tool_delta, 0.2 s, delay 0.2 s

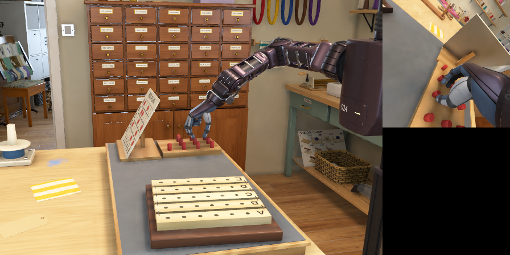R 30 377 1272, 0 100 0, -100 0 -6, 25, tips 13 21 105, 20 58 105, 5 59 105, -8 34 56, -18 33 50. Base. Camera 480, 0 27 96, 100 -2 0

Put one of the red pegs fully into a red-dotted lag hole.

R498501528500500500486t500508500i500492500m500493500r500500500l501500500 B500500500
